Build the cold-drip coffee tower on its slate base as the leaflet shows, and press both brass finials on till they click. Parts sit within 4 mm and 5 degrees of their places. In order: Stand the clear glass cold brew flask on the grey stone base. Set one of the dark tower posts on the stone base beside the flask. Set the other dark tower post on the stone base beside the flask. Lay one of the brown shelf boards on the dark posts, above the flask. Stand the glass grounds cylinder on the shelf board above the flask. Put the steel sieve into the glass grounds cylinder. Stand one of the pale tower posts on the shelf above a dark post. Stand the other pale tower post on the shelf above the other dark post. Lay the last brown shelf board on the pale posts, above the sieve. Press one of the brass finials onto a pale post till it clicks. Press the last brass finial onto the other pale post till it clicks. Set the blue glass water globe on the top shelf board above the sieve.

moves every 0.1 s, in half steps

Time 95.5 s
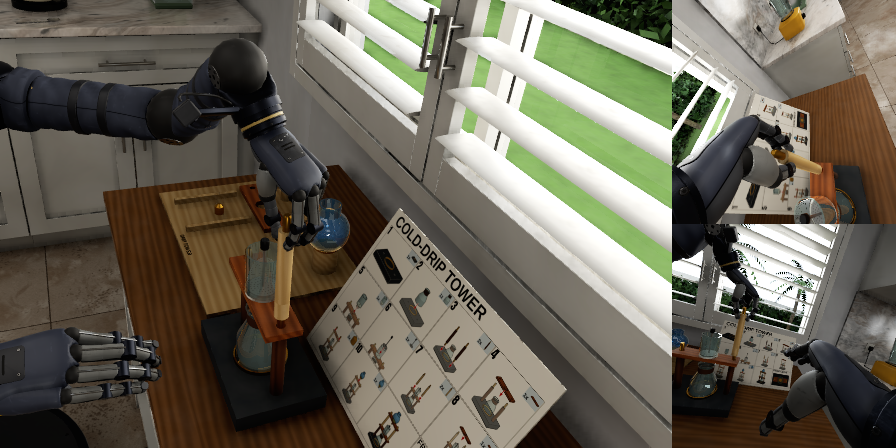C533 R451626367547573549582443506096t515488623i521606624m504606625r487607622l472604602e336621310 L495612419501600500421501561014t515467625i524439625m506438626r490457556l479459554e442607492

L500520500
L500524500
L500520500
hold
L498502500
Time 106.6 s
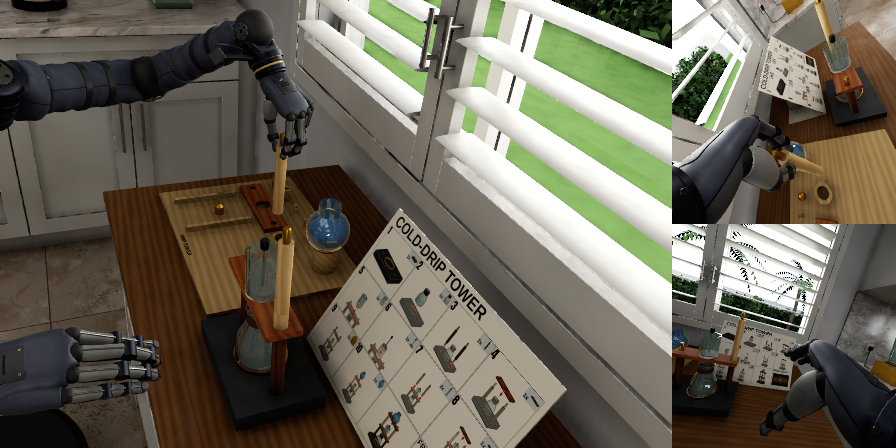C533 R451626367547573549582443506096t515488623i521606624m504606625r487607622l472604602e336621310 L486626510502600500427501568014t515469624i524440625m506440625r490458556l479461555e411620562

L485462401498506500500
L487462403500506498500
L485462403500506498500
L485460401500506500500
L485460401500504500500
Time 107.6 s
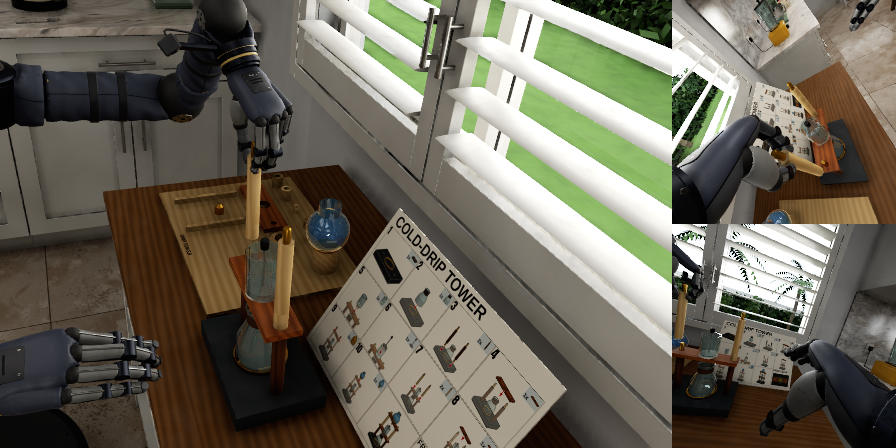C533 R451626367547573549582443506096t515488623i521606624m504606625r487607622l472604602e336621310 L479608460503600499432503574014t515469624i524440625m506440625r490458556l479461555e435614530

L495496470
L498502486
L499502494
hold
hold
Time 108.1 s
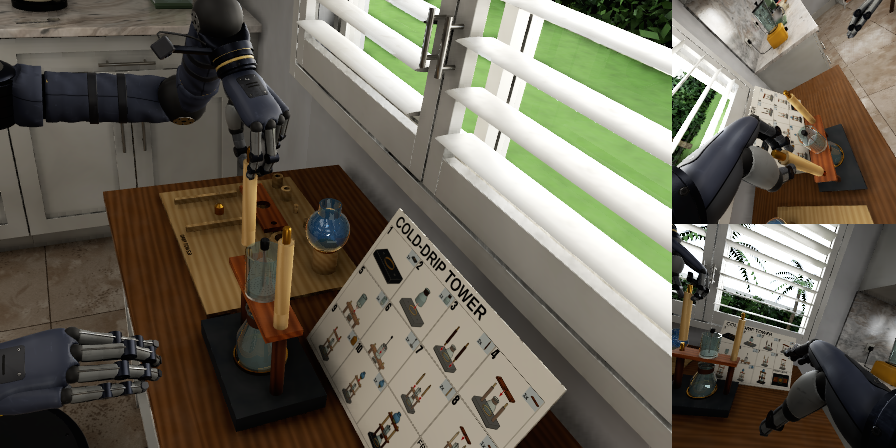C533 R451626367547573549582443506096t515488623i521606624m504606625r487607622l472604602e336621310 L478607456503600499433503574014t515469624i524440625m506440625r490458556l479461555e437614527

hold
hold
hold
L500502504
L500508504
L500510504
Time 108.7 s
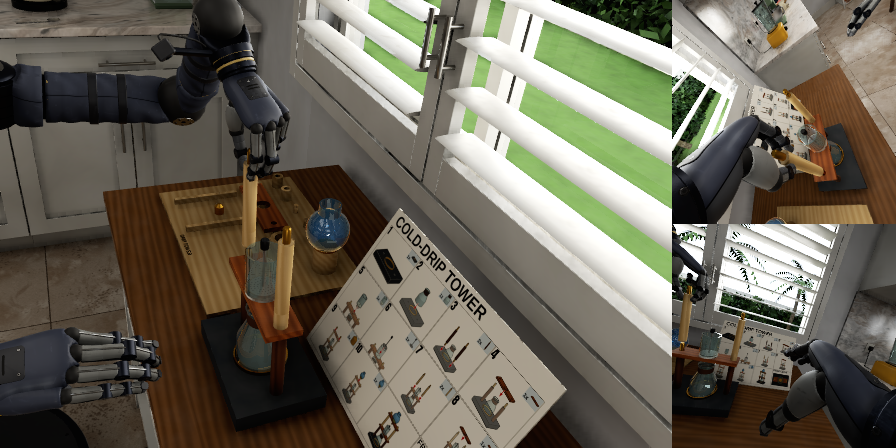C533 R451626367547573549582443506096t515488623i521606624m504606625r487607622l472604602e336621310 L479609456503600499433503574014t515469624i524440625m506440625r490458556l479461555e436614528

L500512502
L500514500
L500516500
L500512500
hold
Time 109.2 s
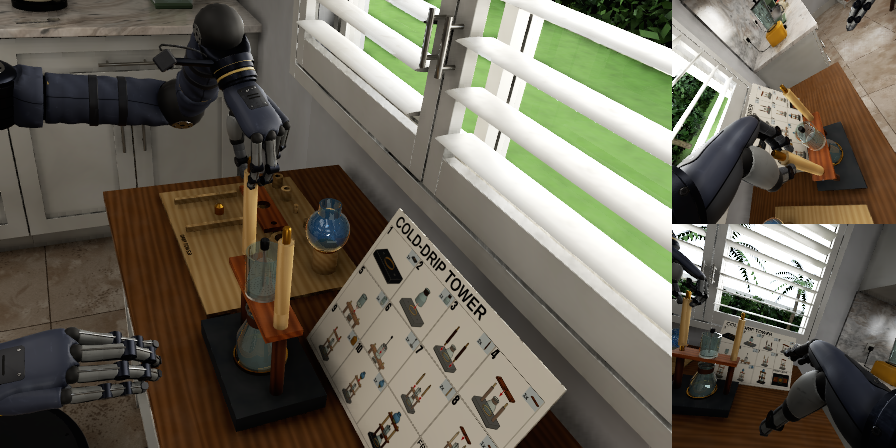C533 R451626367547573549582443506096t515488623i521606624m504606625r487607622l472604602e336621310 L479612456503600499433503574014t515469624i524440625m506440625r490458556l479461555e436617529

hold
L498498500
L498500500
L500510500e495504511
L500520500
L500524500
L500520500
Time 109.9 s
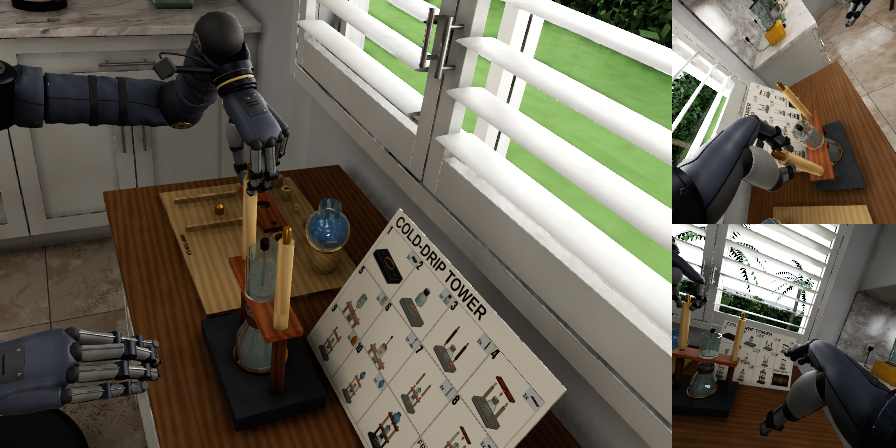C533 R451626367547573549582443506096t515488623i521606624m504606625r487607622l472604602e336621310 L479615456503600499433503574014t515469624i524440625m506440625r490458556l479461555e435618531

L500510500
L498502500
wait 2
Lt501490497i499505498m500505498l500501501
Lt500497499i500502499m500502499l500500501
Lt500501500i500499500m500499500l500499500
Lt500502500i500498500m500498500l500499499
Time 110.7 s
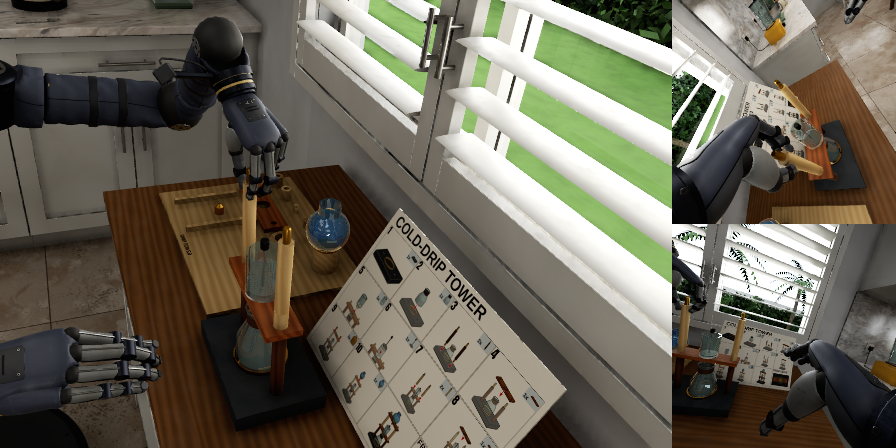C533 R451626367547573549582443506096t515488623i521606624m504606625r487607622l472604602e336621310 L478617456503600499433503574016t515471624i525440625m506440625r490458556l478461555e434619531

Lt500503500i500496500m500496500
Lt500504500i500496500m500496500
Lt500509500i500489500m500488500r500501504l501501502
L500500500t500506500m500490500l501501503
Li499493500r500501507
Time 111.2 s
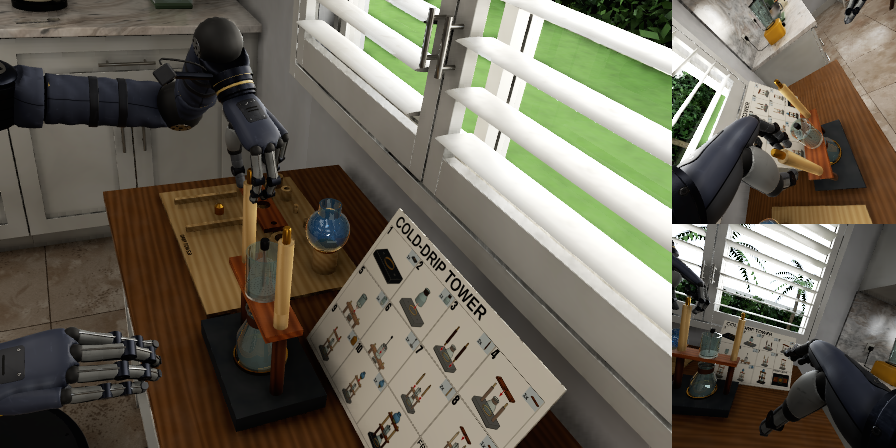C533 R451626367547573549582443506096t515488623i521606624m504606625r487607622l472604602e336621310 L478617456503600499433503574035t515479624i525429625m506428625r490459559l479461556e434619531

Li499498500l500500502
Ll500500502
Lr500500502
Lr500500502
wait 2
L503492506t500509500i500491500m500491500
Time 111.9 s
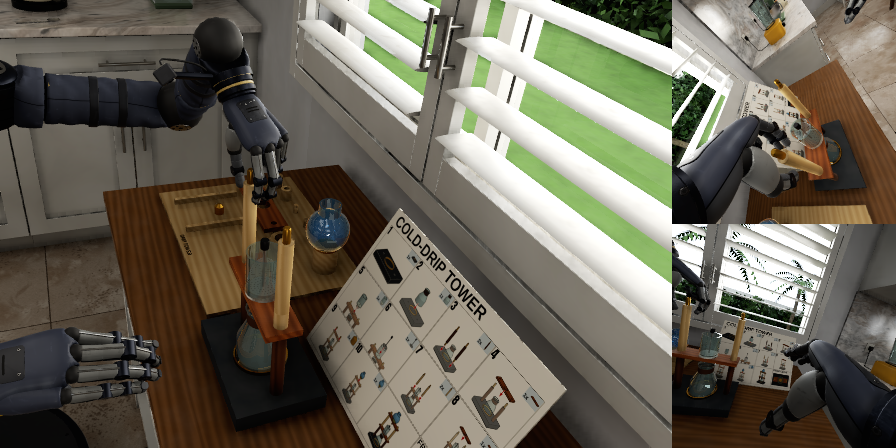C533 R451626367547573549582443506096t515488623i521606624m504606625r487607622l472604602e336621310 L479617456503600499433503574039t515480624i524426625m506426625r490459565l478461559e434619531

L506488515t500517500i500483500m500483500r500501501
L512496535500502500500t500524501i500476500m500477500
L520510552t500523499i500477499m500477500
L528530569500504500500t500515498
L531544581500506500500
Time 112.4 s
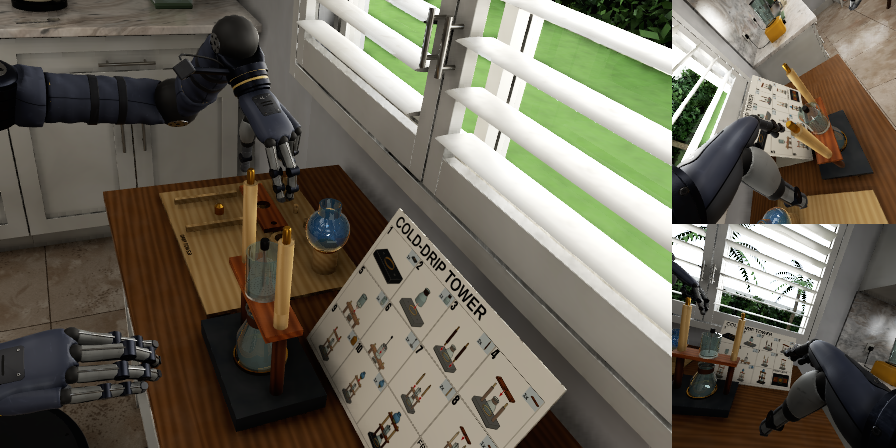C533 R451626367547573549582443506096t515488623i521606624m504606625r487607622l472604602e336621310 L484620469503600499434503575096t515510623i524395624m506395626r490460566l478461559e431620537

L534552589500508500500
L532556589500508502500
L528558590500510502500t500501500
L524558588500510500500
L518560591502510500500
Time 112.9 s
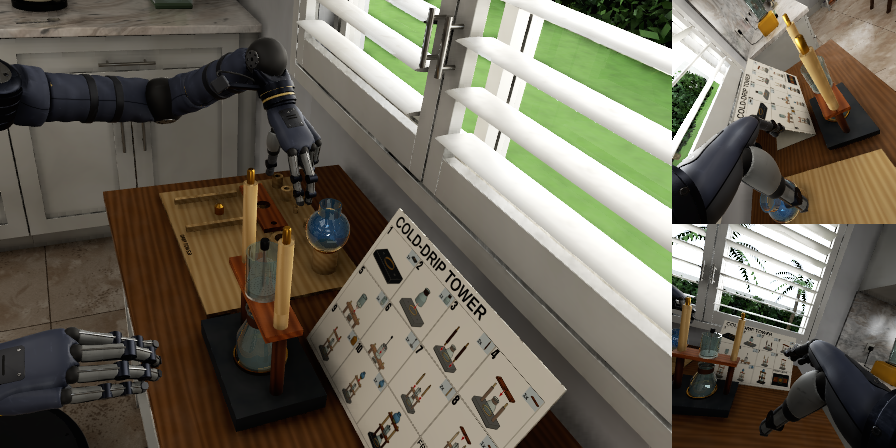C533 R451626367547573549582443506096t515488623i521606624m504606625r487607622l472604602e336621310 L491635493502600498441502581096t515512623i524395624m506395626r490460566l478461559e421625550

L512560591502510500500
L504562592502510502500
L496560591500512502500
L488560590500512502500e454494541
L484560590502510500500e454492539
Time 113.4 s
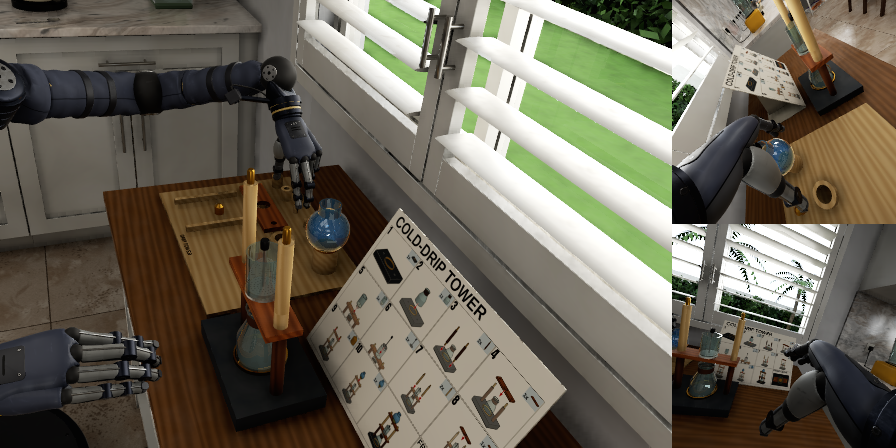C533 R451626367547573549582443506096t515488623i521606624m504606625r487607622l472604602e336621310 L491651517501600499450501586096t515512623i524395624m506395626r490460566l478461559e410627561

L475560589502510500500e454492537
L471558588500510502500
L469558588500508502500
L471560584502508500500
L472562577502508500500
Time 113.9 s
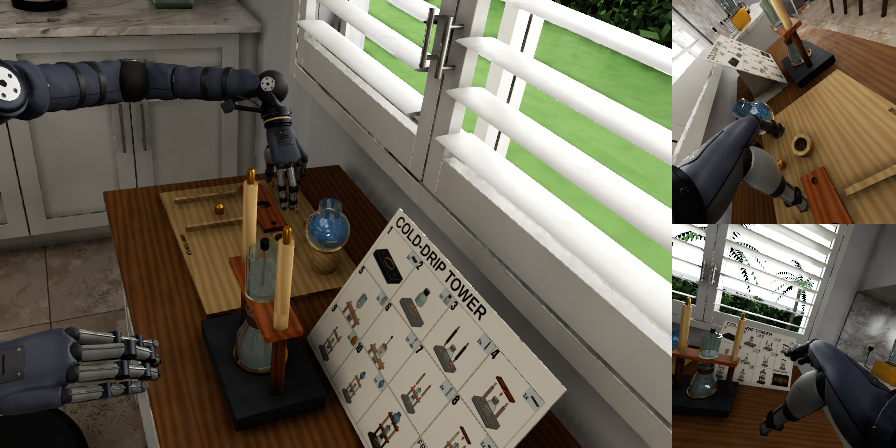C533 R451626367547573549582443506096t515488623i521606624m504606625r487607622l472604602e336621310 L483667541501600500457500590096t515512623i524395624m506395626r490460566l478461559e399624569

L475558567500506500500
L481548546
L489538525
L495522513
L498510504
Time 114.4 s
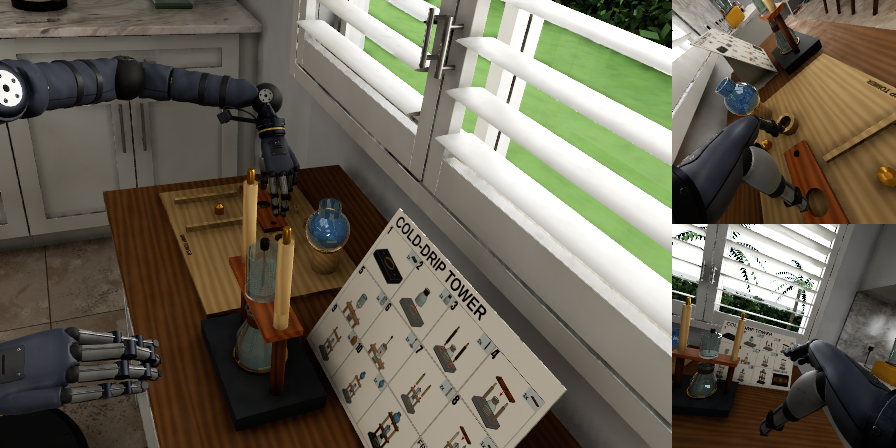C533 R451626367547573549582443506096t515488623i521606624m504606625r487607622l472604602e336621310 L480678550500600499459501591096t515512623i524395624m506395626r490460566l478461559e395624571

hold
L500500500
L500500500
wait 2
L500524500t500496501i500505501m500504499
L500548502502502502500
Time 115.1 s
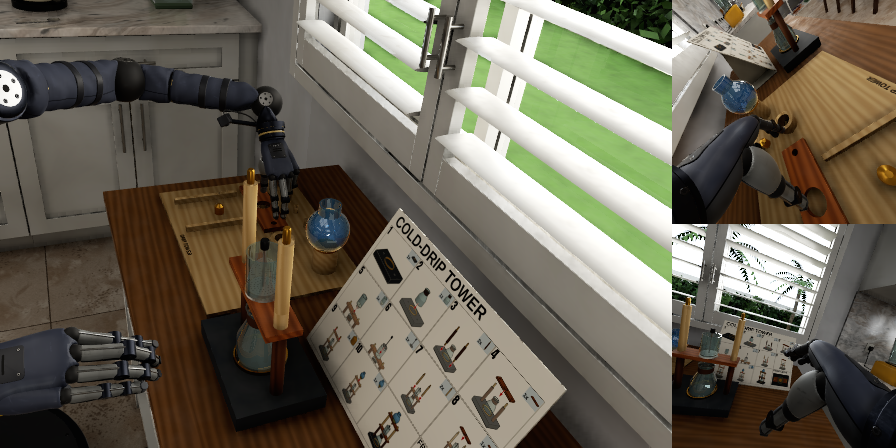C533 R451626367547573549582443506096t515488623i521606624m504606625r487607622l472604602e336621310 L480681550500600500459500591096t515510624i524398625m506397625r490460566l478461559e395624571

L500556502t500496501i500506500m500505500
L500546500t500494500i500505500m500506500
L498532500t500494500i500505500m500506500
L498520500t500495500i500505500m500505500
L500510500t500495500i500505500m500505500
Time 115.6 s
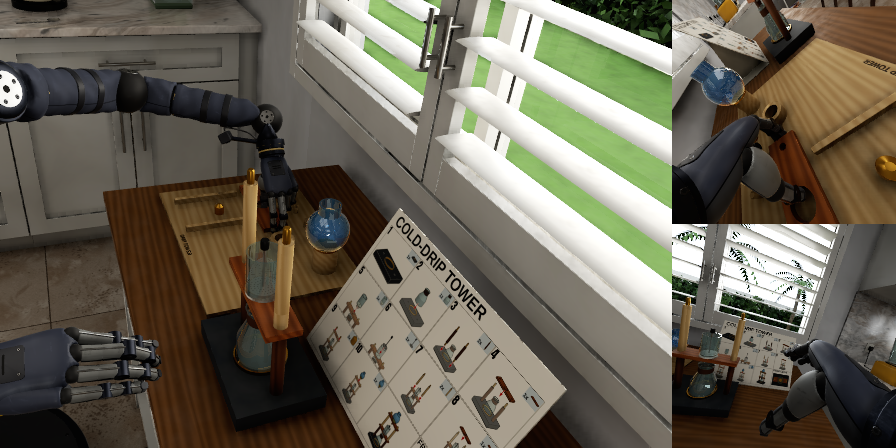C533 R451626367547573549582443506096t515488623i521606624m504606625r487607622l472604602e336621310 L480690550500600500460499591081t515502624i523406625m506405625r490460566l478461559e397630569

Lt500494500i500499500m500505500
Lt500499500m500505500
Lt500498500i500502500m500501500
L500502500t500490501i500506500m500505500r500499499
Lt500482501i500510501m500508501r500500497l501499498
Lt501476500i499511501m500511500
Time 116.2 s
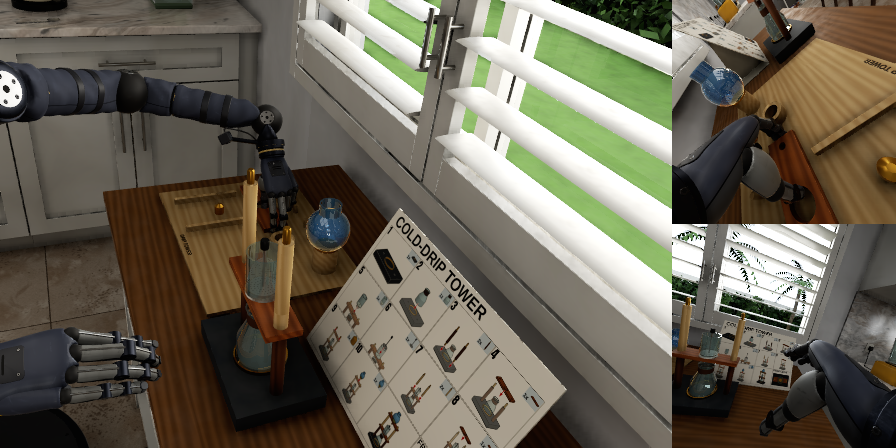C533 R451626367547573549582443506096t515488623i521606624m504606625r487607622l472604602e336621310 L480690550500600500460500591077t515499624i524407625m507407625r490460564l479461558e397630569

Lr500500497l501499497
Li499512501m500512500r500500497
Lr500500497l500500498
L500496500r500500497l500500498
L500488500
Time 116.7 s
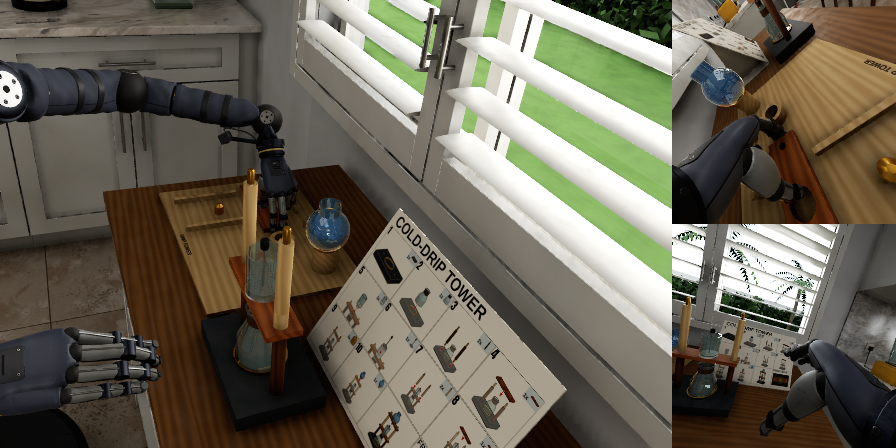C533 R451626367547573549582443506096t515488623i521606624m504606625r487607622l472604602e336621310 L480690550500600500460499591077t515499624i524407626m507407625r490460560l479460554e397630569

L500472500r500499497l500499498
L500458500
L500456500
L500464500r500499498l500499498
L500480500
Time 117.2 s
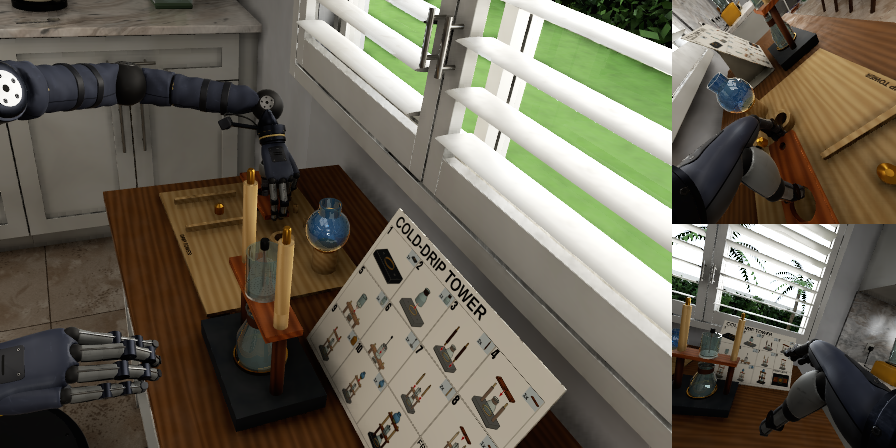C533 R451626367547573549582443506096t515488623i521606624m504606625r487607622l472604602e336621310 L480681550500600501460499591077t515499624i524407626m507407626r490459557l478459552e396626570

hold
Lm499511499r499498499
hold
Ll501501503
Lm500511499
hold
Ll501501502
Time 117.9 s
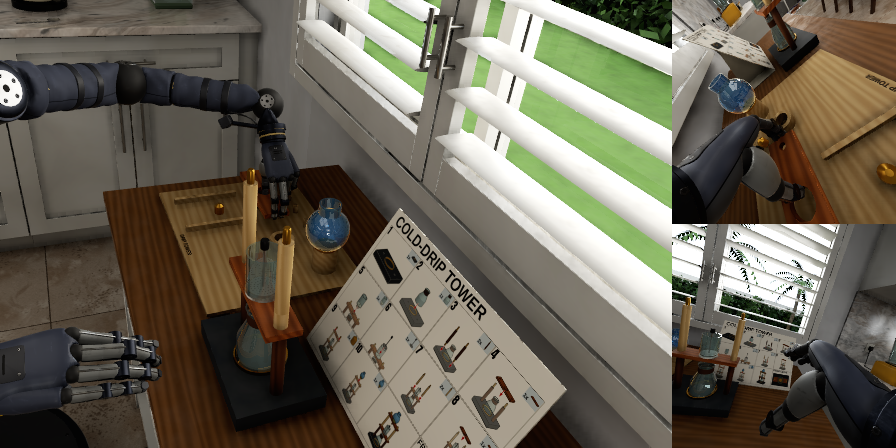C533 R451626367547573549582443506096t515488623i521606624m504606625r487607622l472604602e336621310 L480681550500600500460499591077t515499624i523407626m506407625r490457556l479460554e396626570

hold
Ll501501502
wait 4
L500480498
L502458496
L505434487
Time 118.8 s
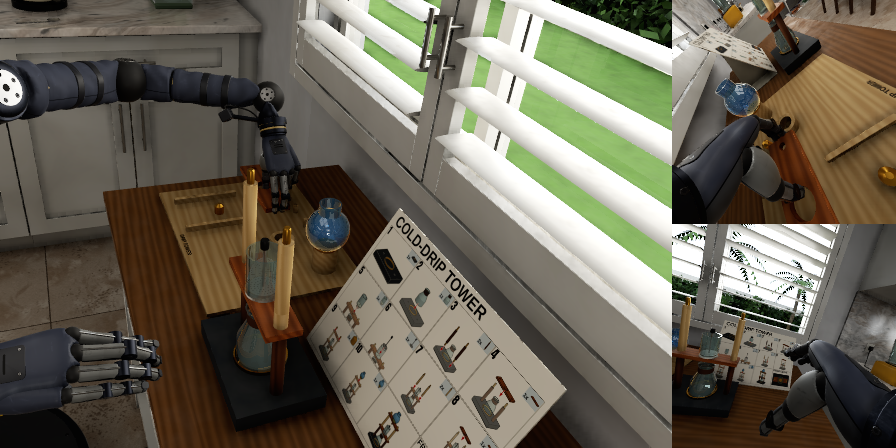C533 R451626367547573549582443506096t515488623i521606624m504606625r487607622l472604602e336621310 L480675550500600500460499591077t515499624i523407626m506407625r490457556l479461555e396624571

L509420475e508478499
L516414458
L522414443
L527422431
L532430422
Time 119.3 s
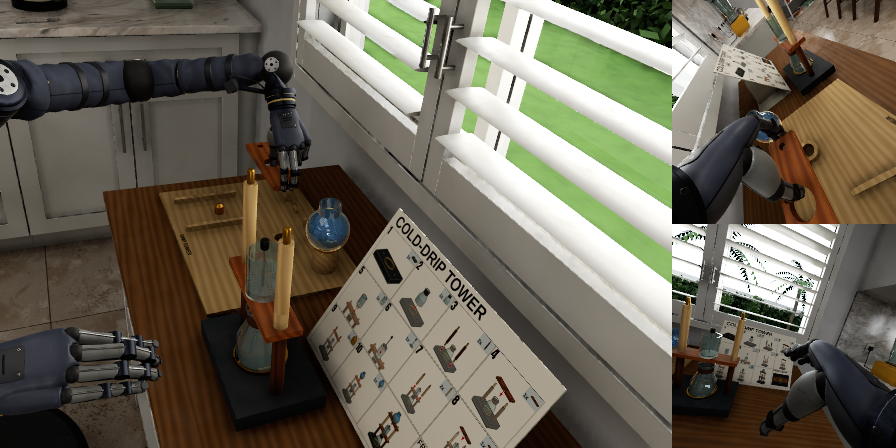C533 R451626367547573549582443506096t515488623i521606624m504606625r487607622l472604602e336620310 L486653536500600501459499591077t515499624i523407626m506407625r490457556l479461555e402623567

L533440416
L533444412
L533446410
L533446410
L531448410
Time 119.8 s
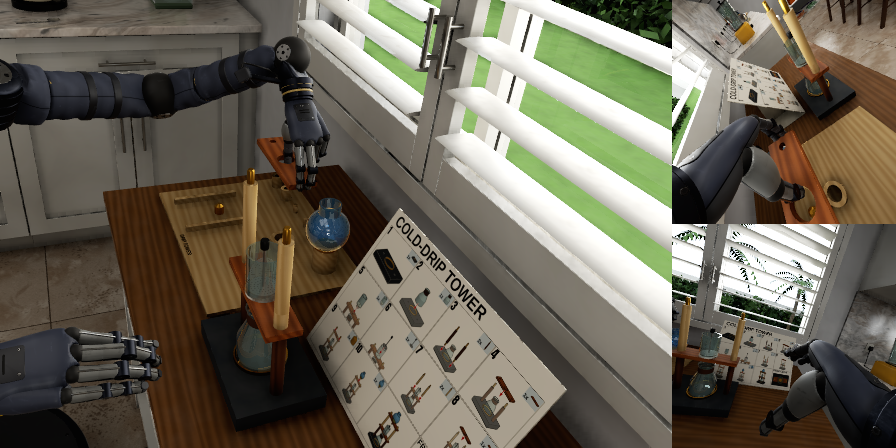C533 R451626367547573549582443506096t515488623i521606624m504606625r487607622l472604602e336620310 L495639512499600501460499591077t515499624i523407626m506407625r490457556l479461555e418624554

L526448409
L522448407500500498500
L518446406
L514446406
L510446406
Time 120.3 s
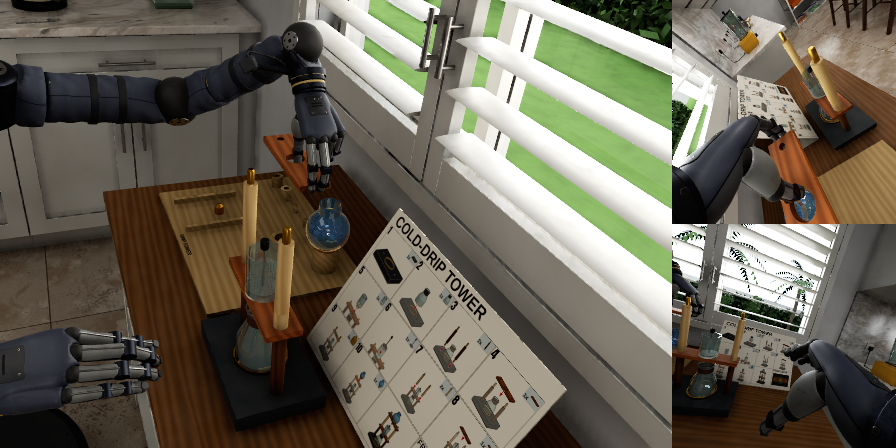C533 R451626367547573549582443506096t515488623i521606624m504606625r487607622l472604602e336620310 L500625487500600501460499591077t515499624i523407626m506407625r490457556l479461555e431619537

L506446405
L500446405e528464443
L496446406
L494446406
L490448405
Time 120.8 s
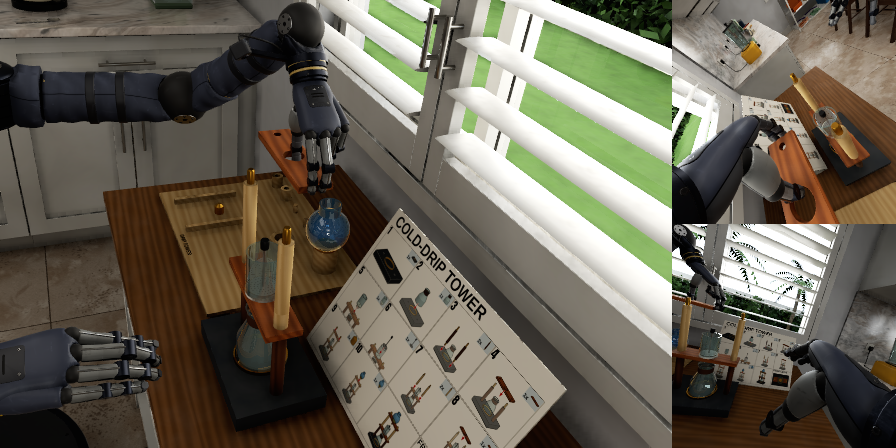C533 R451626367547573549582443506096t515488623i521606624m504606625r487607622l472604602e336621310 L499610462500600501460500591077t515499624i523407626m506407625r490457556l479461555e439610520

L486448405
L484448405
L484450405
L484458403
L484468403
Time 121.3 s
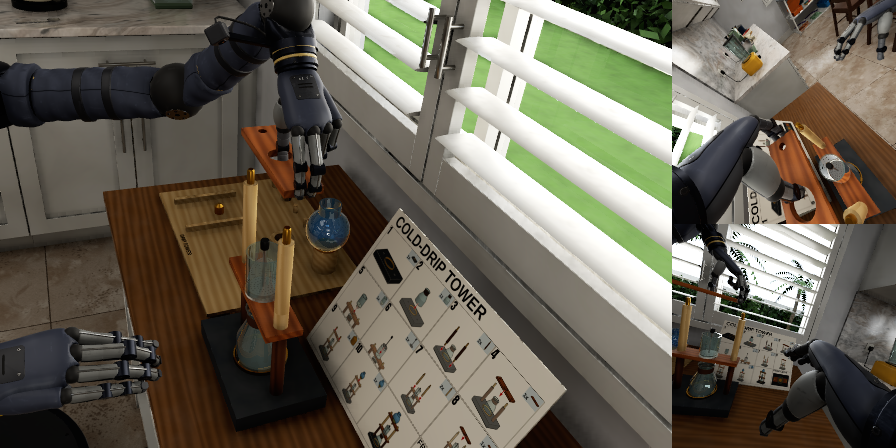C533 R451626367547573549582443506096t515488623i521606624m504606625r487607622l472604602e336621310 L495598436500600500460500591077t515499624i523407626m506407625r490457556l479461555e441599501

L485492417
L489512435
L494526464
L498524486
L500516500
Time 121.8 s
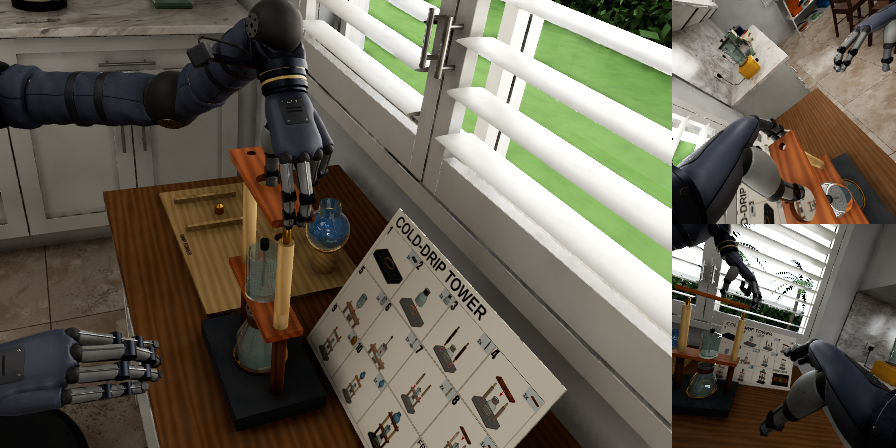C533 R451626367547573549582443506096t515488623i521606624m504606625r487607622l472604602e336621310 L493602424500600500459500591077t515499624i523407626m506407625r490457556l479461555e441599492

L498508500
hold
hold
hold
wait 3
L500502500e499498508
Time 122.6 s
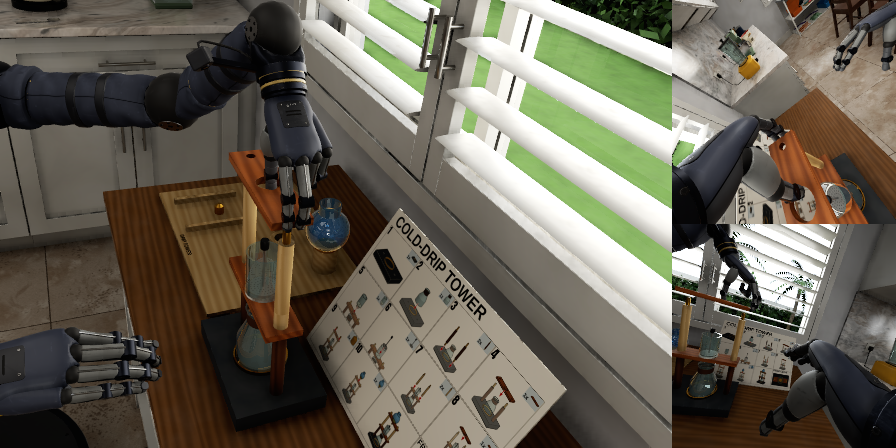C533 R451626367547573549582443506096t515488623i521606624m504606625r487607622l472604602e336621310 L493603424500600500460500591077t515499624i523407626m506407625r490457556l479461555e441600492

L500506500502500498500
L500510502
L500512500
L500514500
L500516500
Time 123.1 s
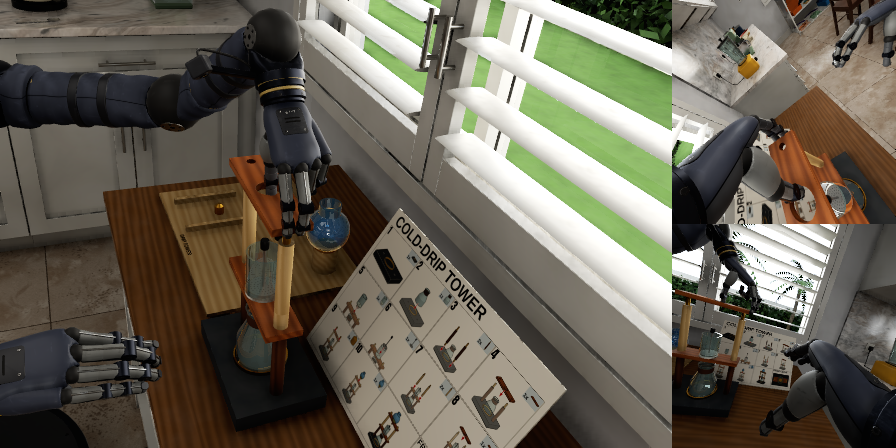C533 R451626367547573549582443506096t515488623i521606624m504606625r487607622l472604602e336620310 L493605424501600501460500591077t515499624i523407626m506407625r490457556l479461555e442602494

L500512500
hold
hold
hold
L498510502
L498520502
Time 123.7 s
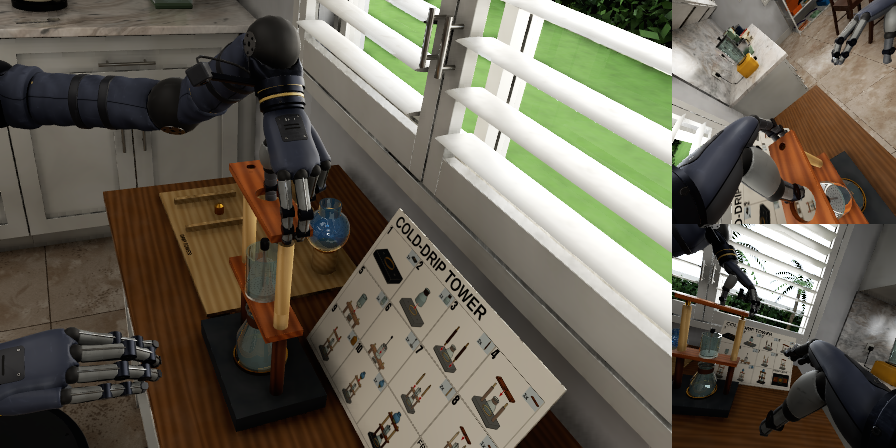C533 R451626367547573549582443506096t515488623i521606624m504606625r487607622l472604602e336620310 L493608424501600501460500591077t515499624i523407626m506407625r490457556l479461555e442604495

L500522502
L500516500
L500508498
hold
hold
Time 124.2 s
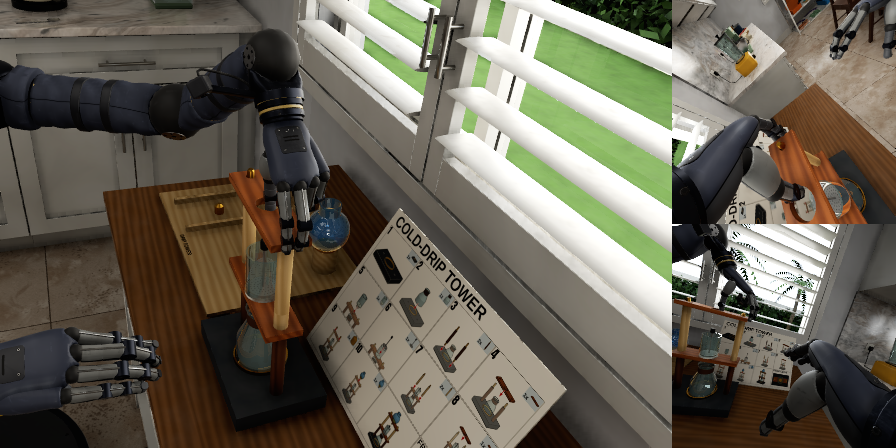C533 R451626367547573549582443506096t515488623i521606624m504606625r487607622l472604602e336620310 L493611424501600501460500591078t515500624i524407626m506407625r490457556l479461556e442606496

hold
L500502500t500489501i500506501m500506500l500501501
Lt500499500i500500501m500501500l500500501
Lt500501500i500498500m500498500l500499500
Lt500502500i500497500m500497500l500499499
Lt500503500i500496500m500496500
Lt500508500i500493500m500492500r500501502l501500501
Lr500501503l501501502
Lr500502507l501501503
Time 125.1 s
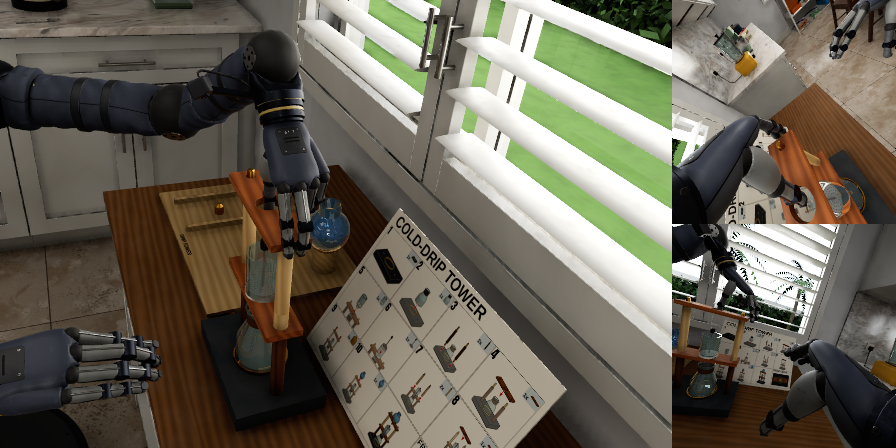C533 R451626367547573549582443506096t515488623i521606624m504606625r487607622l472604602e336620310 L493612424501600501460499591095t515509624i524399626m506398625r490457557l479461556e442606496

Li500499500r500501503
Lr500503504l500500502
L500494500r500502504
L498488500r500501504
L498478500
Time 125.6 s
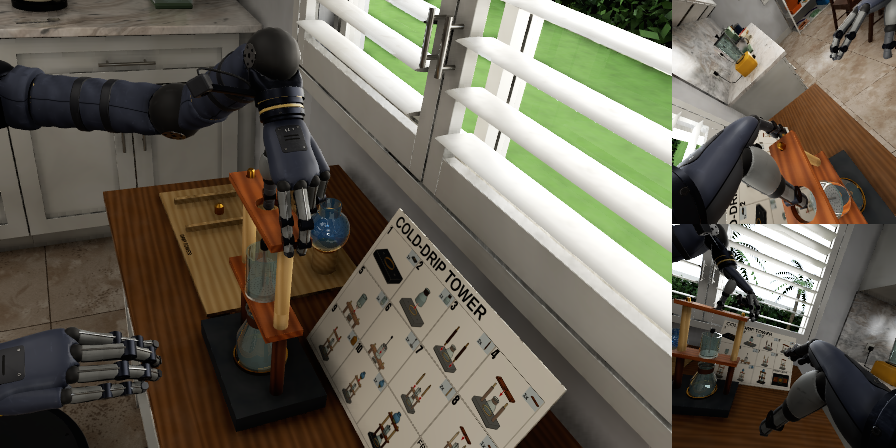C533 R451626367547573549582443506096t515488623i521606624m504606625r487607622l472604602e336620310 L493610424501600501460499591096t515509624i524397625m506397625r490461565l478461559e442606495

L500468500
L500464500
L500468502
L500476502
hold
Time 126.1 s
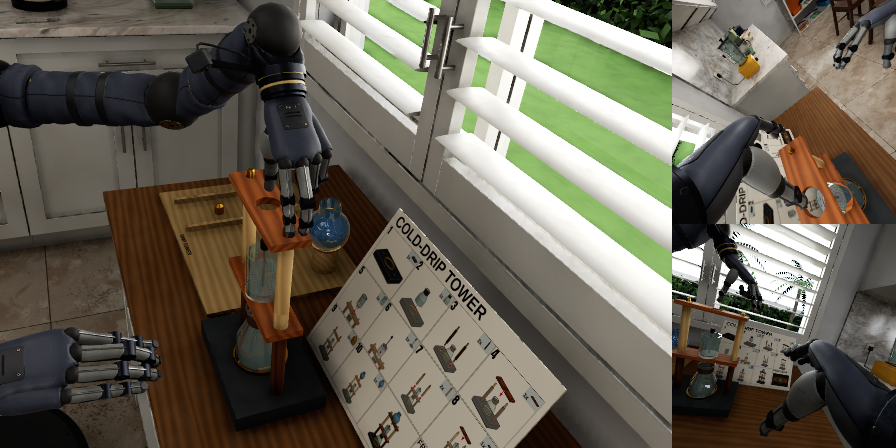C533 R451626367547573549582443506096t515488623i521606624m504606625r487607622l472604602e336620310 L493603424501600501459499591096t515509624i524398625m506397625r490460565l478461559e441600493

hold
hold
L506494515t500490501i500507500m500508500
L514492533t500486501i500510500m500512500
L522502556498494500500t500488500i500510499m500512500
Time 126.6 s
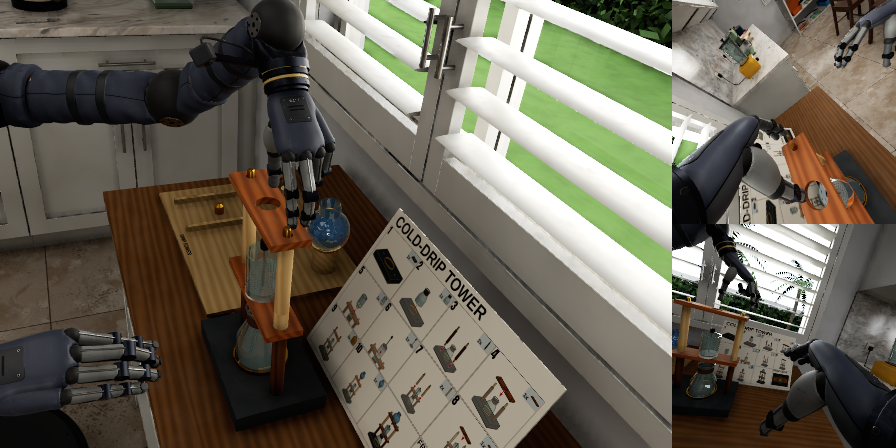C533 R451626367547573549582443506096t515488623i521606624m504606625r487607622l472604602e336620310 L494601427501600501460499591081t515500625i524405626m506405625r490460565l478461559e441599494

L530520575500490500500t500491500i500510500m500512500
L538534588500486500500t500490500i500511500m500512500
L540540592500484500500t500498500i500501500m500501500
L538544594500480500500t500492500i500502500m500502500r500499499l501500499
L536544593500478500500t500498500i500504500m500504500r500500501l501500500e493526565
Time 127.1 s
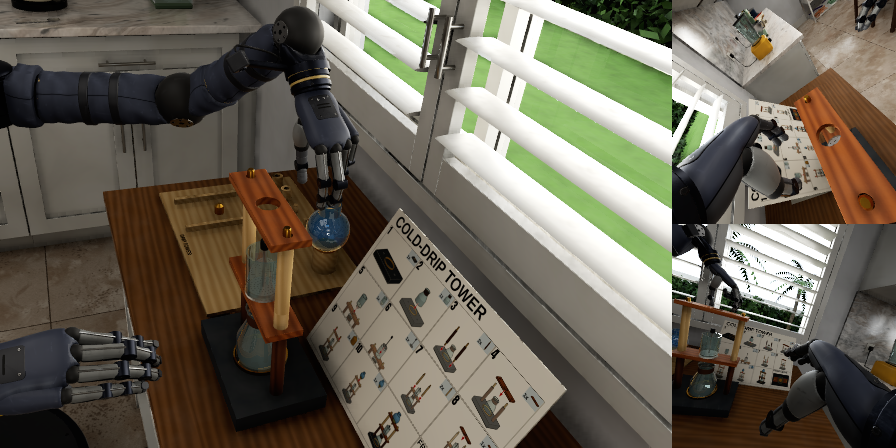C533 R451626367547573549582443506096t515488623i521606624m504606625r487607622l472604602e336620310 L504610449501600501448500585059t515489625i524415626m506416625r490460565l478461559e441607509

L532544593500478500500t500498500i500504500m500505500r500500501
L528546595500478500500t500498500i500505500m500503500
L525546598500476500500t500493499i500502500m500503499r500500499
L519546599500474502500t500498500i500502500m500501500r500499500
L513546597498474500500t500501500
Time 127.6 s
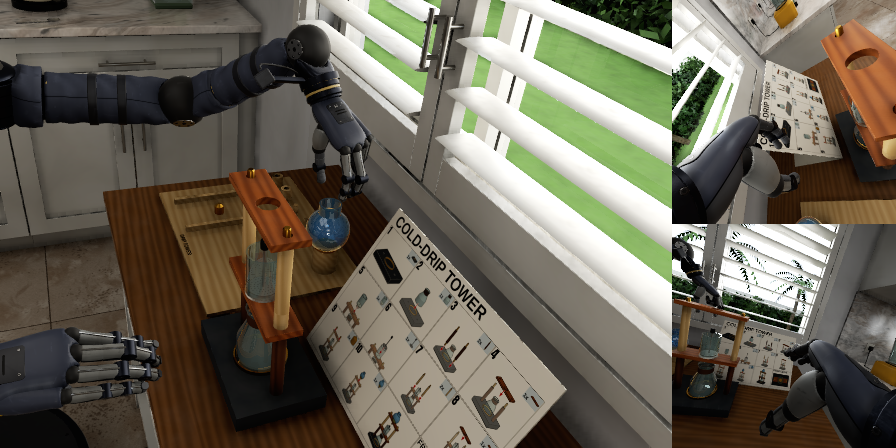C533 R451626367547573549582443506096t515488623i521606624m504606625r487607622l472604602e336621310 L511622475500600501430500572046t515483624i524421626m506422625r490460565l479461559e437614526

L507546598500474500500r500500501
L501546599500474500500
L495546599500474500500
L491546600500476500500e453518569
L486544598500476500500
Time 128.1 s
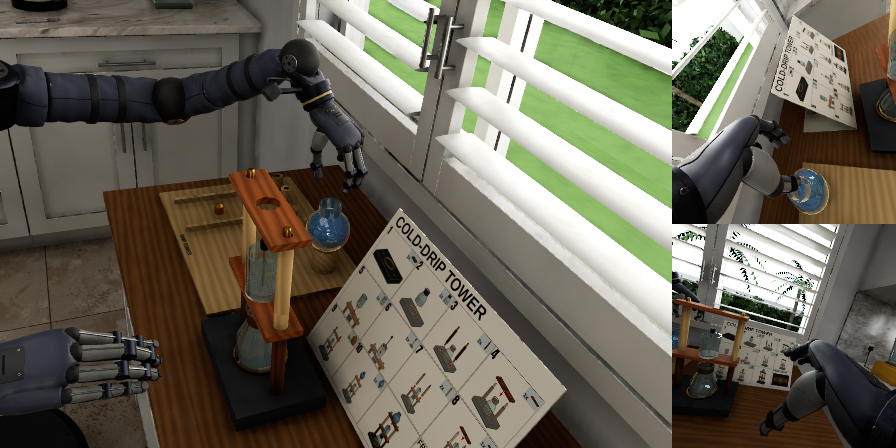C533 R451626367547573549582443506096t515488623i521606624m504606625r487607622l472604602e336621310 L511635502501600500415500553049t515485625i524421626m506422625r490460566l479461559e427622544

L482546598500478500500
L480550595500478502500
L481560589500480502500
L483568582500482500500
L486580572500486500500
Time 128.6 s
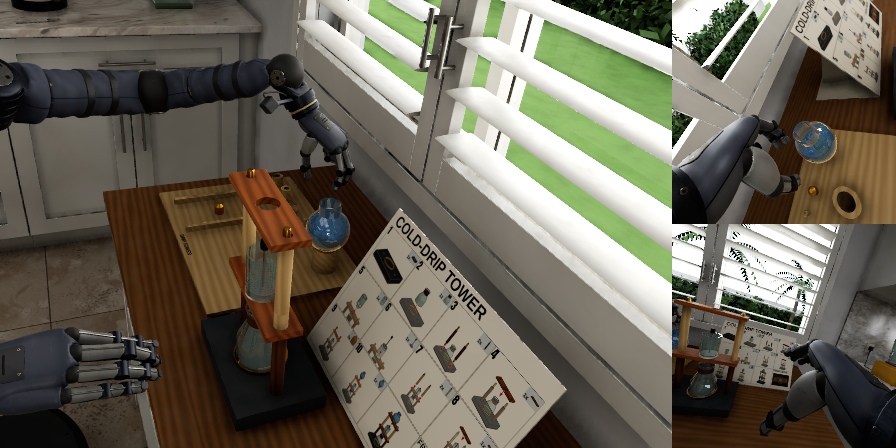C533 R451626367547573549582443506096t515488623i521606624m504606625r487607622l472604602e336621310 L507650526500600500407500536049t515485625i524421626m506422625r490460566l479461559e413625559

L488588558500488500500
L490592541
L495588527
L498568514
L498546504
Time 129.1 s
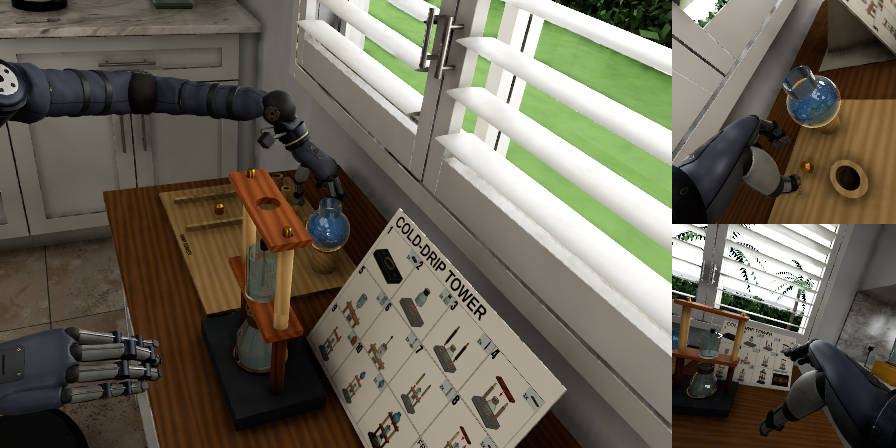C533 R451626367547573549582443506096t515488623i521606624m504606625r487607622l472604602e336621310 L505672536500600500405500531049t515485625i524421626m506422625r490460566l479461559e405628564

L498526500
L498514500
hold
hold
hold
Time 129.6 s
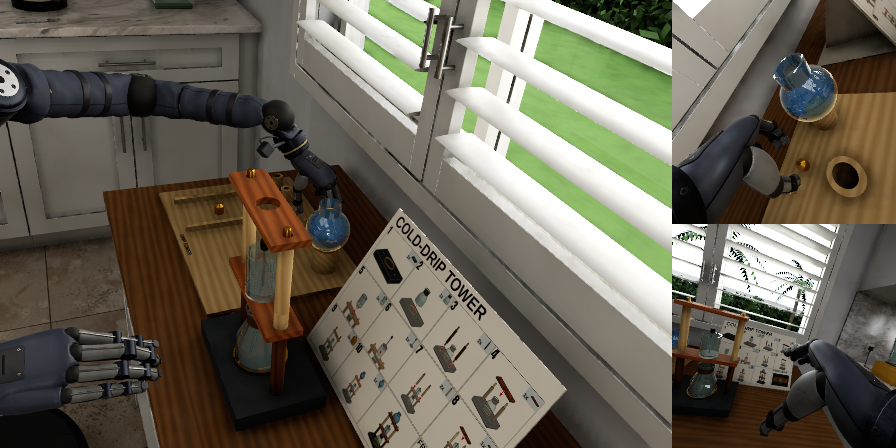C533 R451626367547573549582443506096t515488623i521606624m504606625r487607622l472604602e336620310 L505676537500600500405500531049t515485625i524421626m506422625r490460566l479461559e405629564

L500524502t500494500i500505500m500505500e500500500
L500548502498500500500
L500554502i500506500m500505500
L500546500t500495500i500506500m500505500
L500534500t500495500i500506500m500505500
